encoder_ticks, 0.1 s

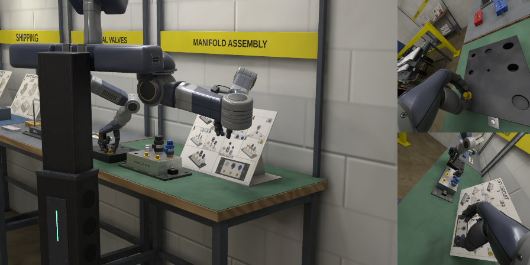R joints 94 82 -79 110 109 -75 -40, 374 -314 199, -1 0 -100, 59 81 0, 43, tips 15 18 124, 24 75 125, 6 76 125, -10 40 66, -22 39 59. L joints 29 93 -120 75 81 -93 149, 508 291 55, 0 0 -100, 20 -98 0, 19, tips 15 -29 124, 24 -64 125, 6 -63 126, -10 -40 66, -21 -39 59. Torso joints 663. Base. Camera -1443 -1138 571, 88 45 -18, 45 -89 0
3118,2977,1154,3294,3290,1196,1595,43,15,18,124,24,75,125,6,76,125,-10,40,66,-22,39,59,2379,3105,682,2905,2967,991,3740,19,15,-29,124,24,-64,125,6,-63,126,-10,-40,66,-21,-39,59,663,0,0,2048

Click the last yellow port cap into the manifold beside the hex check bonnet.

3119,2977,1154,3295,3290,1196,1595,42,15,18,124,24,75,125,6,76,125,-10,40,66,-21,39,58,2378,3102,681,2904,2965,993,3741,12,15,-33,124,24,-59,125,6,-57,126,-10,-40,66,-21,-39,59,663,0,0,2048
